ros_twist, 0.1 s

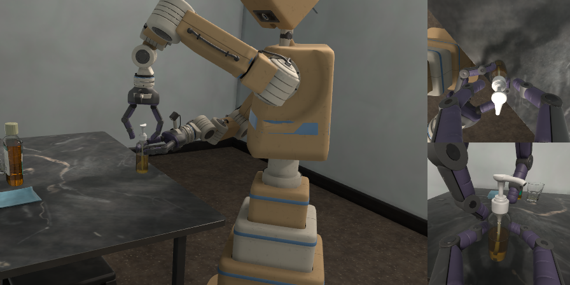R 422 155 71, 61 77 -18, 79 -62 0, 29, tips 0 -23 145, 0 23 146. L 423 157 118, 0 0 -100, 98 20 0, 46, tips 0 32 146, 0 -31 146. Camera -30 1351 460, 19 -95 -27, -98 -21 6

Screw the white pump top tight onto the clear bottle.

right_twist: {linear: {x: 0.000, y: 0.000, z: 0.000}, angular: {x: 0.00, y: 0.00, z: 0.00}}
right_gripper: {position: 0.015}
right_thumb: {thumb_x: 0.000, thumb_y: 0.000, thumb_z: 0.000}
right_index: {index_x: 0.000, index_y: 0.000, index_z: 0.000}
left_twist: {linear: {x: 0.000, y: 0.000, z: 0.000}, angular: {x: 0.00, y: 0.00, z: 0.00}}
left_gripper: {position: 0.036}
left_thumb: {thumb_x: 0.000, thumb_y: 0.000, thumb_z: 0.000}
left_index: {index_x: 0.000, index_y: 0.000, index_z: 0.000}
